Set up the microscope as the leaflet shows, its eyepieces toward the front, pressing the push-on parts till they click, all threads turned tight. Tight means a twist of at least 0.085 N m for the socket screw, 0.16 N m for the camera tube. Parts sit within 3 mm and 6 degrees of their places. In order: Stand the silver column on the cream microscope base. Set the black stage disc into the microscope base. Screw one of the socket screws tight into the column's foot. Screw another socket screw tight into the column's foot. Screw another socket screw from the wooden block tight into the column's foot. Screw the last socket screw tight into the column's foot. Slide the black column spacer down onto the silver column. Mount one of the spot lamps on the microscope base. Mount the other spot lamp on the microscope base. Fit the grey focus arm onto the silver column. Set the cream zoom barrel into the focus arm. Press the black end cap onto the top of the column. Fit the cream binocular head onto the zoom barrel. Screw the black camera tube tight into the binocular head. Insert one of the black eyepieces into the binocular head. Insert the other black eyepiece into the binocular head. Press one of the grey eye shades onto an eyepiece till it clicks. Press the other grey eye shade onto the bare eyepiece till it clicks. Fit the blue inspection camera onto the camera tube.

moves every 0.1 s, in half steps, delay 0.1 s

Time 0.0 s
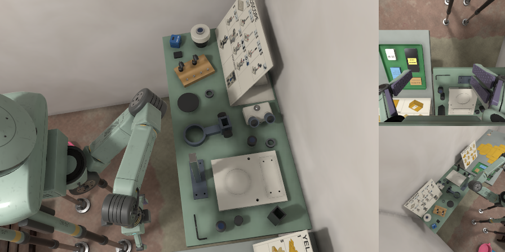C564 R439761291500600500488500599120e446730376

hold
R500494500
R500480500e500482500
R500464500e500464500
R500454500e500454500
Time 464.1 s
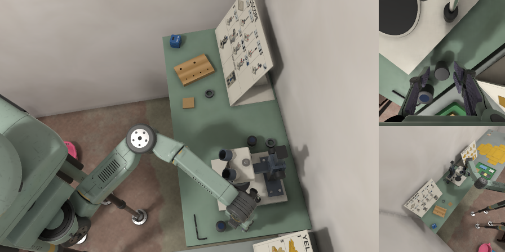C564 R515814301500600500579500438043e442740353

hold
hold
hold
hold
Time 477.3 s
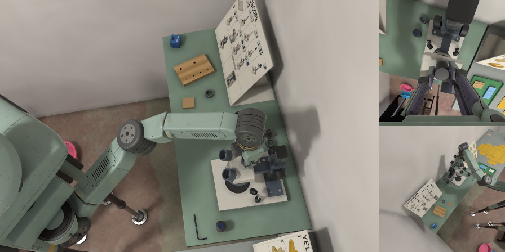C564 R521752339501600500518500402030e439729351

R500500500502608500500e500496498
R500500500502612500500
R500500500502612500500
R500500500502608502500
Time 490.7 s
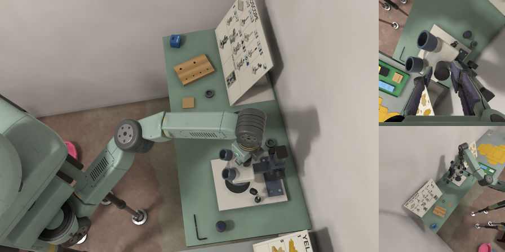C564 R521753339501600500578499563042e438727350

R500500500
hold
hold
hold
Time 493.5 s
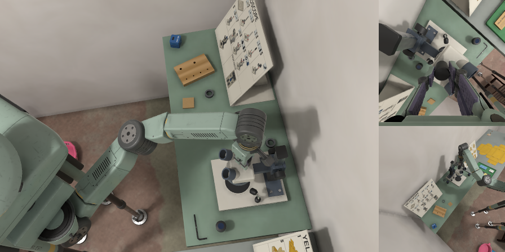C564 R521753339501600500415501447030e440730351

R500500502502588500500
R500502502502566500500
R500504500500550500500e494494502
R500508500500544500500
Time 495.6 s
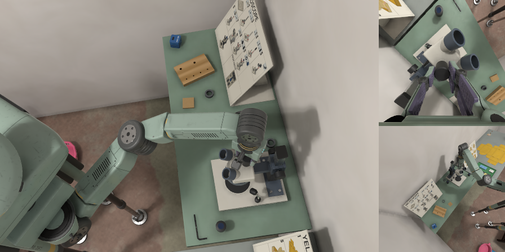C564 R521753339501600500416500554030e439729350

hold
hold
R500500500500498500514
hold
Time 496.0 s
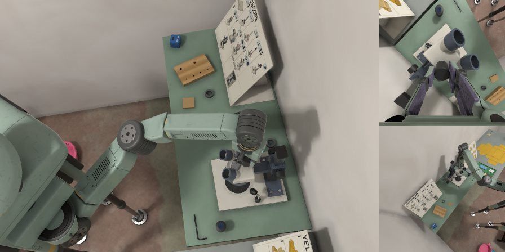C564 R521753339501600500416501554030e439729351

hold
hold
hold
hold
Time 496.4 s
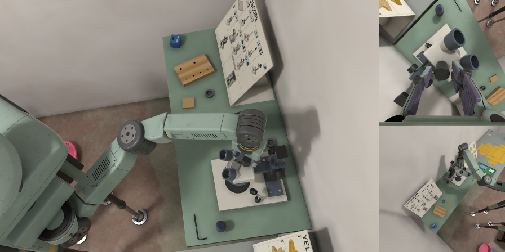C564 R521753339501600500415501553044e439729350

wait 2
R500486500
R498472498
R483464485
R466468470
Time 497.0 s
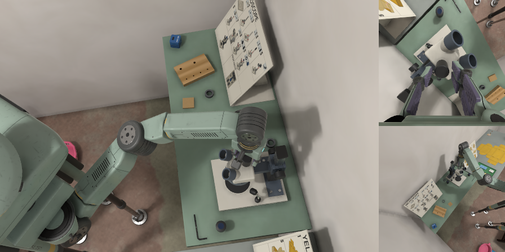C564 R519748337501600500415501553044e439727349

R445482449
R428498432
R420510426
R420510426
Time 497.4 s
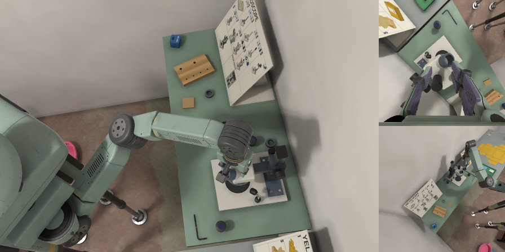C564 R505747324502600501415501553044e432726356

R420510426
R418508422
R420510424
R420510424
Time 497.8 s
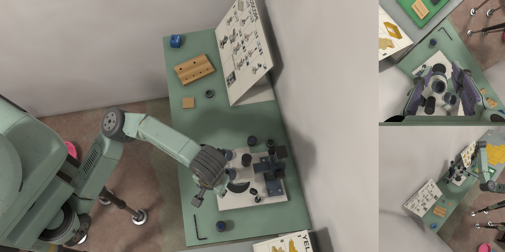C564 R490749310502600501415501553044e426726361

R420512426e496506506
R420510424
R422512426
R420514424e508498494
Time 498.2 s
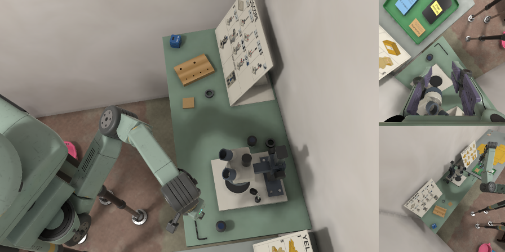C564 R474751295502600501415501553044e425726362

R420514424e513498489
R422516424e523502485
R422520424e525498481
R424522428e531502476
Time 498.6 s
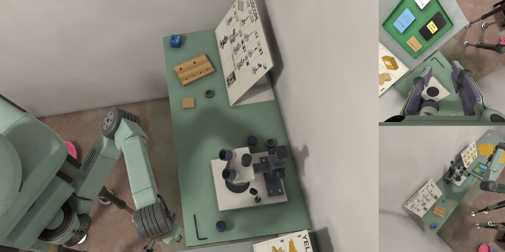C564 R458755280502600501415501553044e428725359

R439522443e527502478
R458520458
R477514477
hold
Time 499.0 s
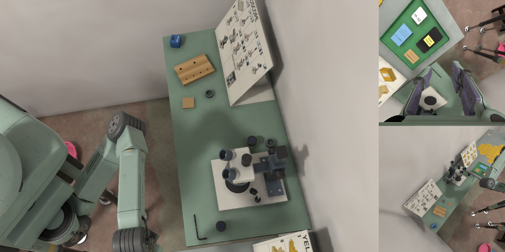C564 R448759271501600501415501553044e432725355

hold
hold
Re508508498
Re522524495
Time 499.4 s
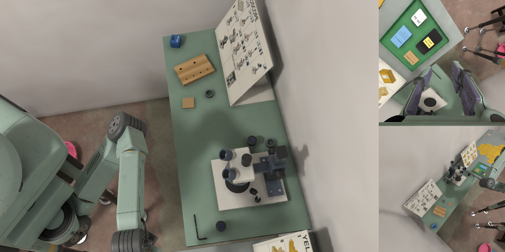C564 R448759271501600501415500553044e432725355

hold
hold
Re506504496
hold
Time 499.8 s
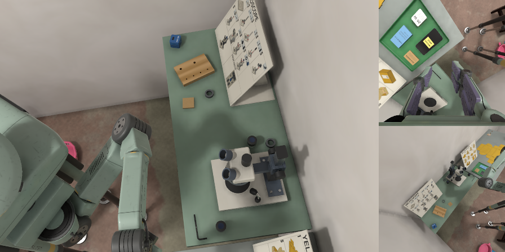C564 R448759271501600501415501553044e435728354

hold
hold
hold
B500500503
B500501511
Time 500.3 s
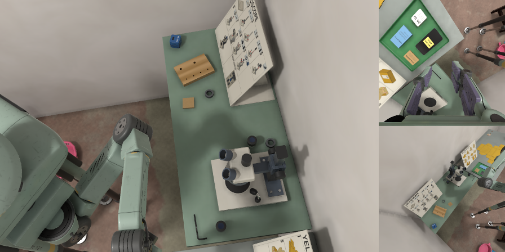C564 R448759271501600501415500553044e435729355

B499502520
B499502530
B499503539
B499503546
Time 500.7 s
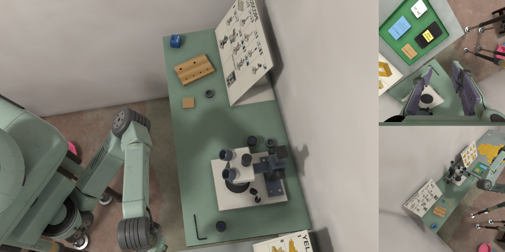C564 R453759283501600501411500545044e433729363

B499504554
B498505561
B498505567
B498505572
